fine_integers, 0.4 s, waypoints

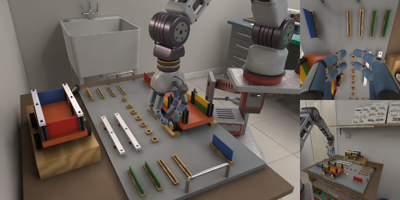R 713 -409 147, -1 2 -100, 50 -86 -3, 15, tips 18 -15 146, 18 16 147, -18 16 147, -18 -16 147. Base. Camera 1342 -412 546, -87 -7 -48, -8 100 1
71310,-40913,14683,-30094,-8123,130,1505,1839,-1522,14640,1842,1583,14668,-1842,1591,14674,-1842,-1576,14676,0,0,0

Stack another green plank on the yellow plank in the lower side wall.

83022,-44302,7150,-30399,-7930,-103,1501,1839,-1520,14644,1842,1572,14672,-1842,1668,14602,-1842,-1640,14607,-1,-6,0
